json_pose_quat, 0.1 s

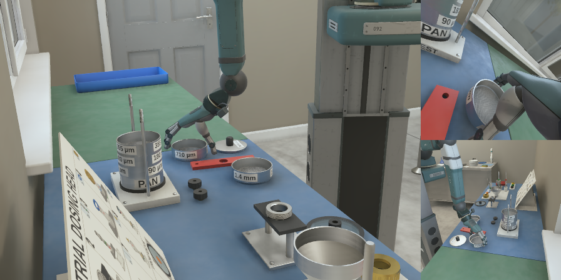R -10 -486 20, -1 -8 -100, -18 -98 8, 96, tips 17 -23 117, 21 116 118, 4 116 119. Base. Camera 1243 -325 494, -94 -8 -33, -7 100 -4
{"arm": {"position": [-0.010, -0.486, 0.020], "rotation": [0.038, 0.995, -0.090, -0.001], "gripper": 0.096, "thumb": [0.017, -0.023, 0.117], "index": [0.021, 0.116, 0.118], "middle": [0.004, 0.116, 0.119]}, "base": [0.000, 0.000, 0.000]}

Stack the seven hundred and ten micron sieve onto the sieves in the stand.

{"arm": {"position": [-0.009, -0.482, 0.019], "rotation": [0.034, 0.995, -0.090, 0.001], "thumb": [0.015, -0.021, 0.118], "index": [0.021, 0.113, 0.120], "middle": [0.004, 0.113, 0.121]}}
